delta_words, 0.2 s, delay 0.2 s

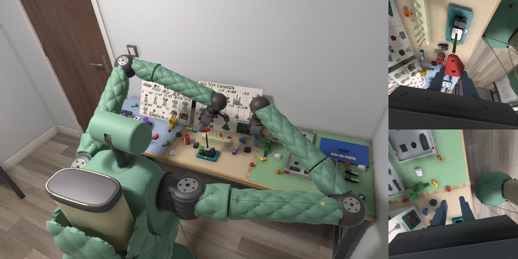R 224 847 931, 0 100 0, -44 0 -90, 30. L -41 848 1078, -42 88 21, -45 0 -89, 37. Camera 1058, -6 62 78, 99 10 0

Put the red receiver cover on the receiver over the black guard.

R left 1 away 1 L right 17 down 15 away 1 ccw 1 close 8
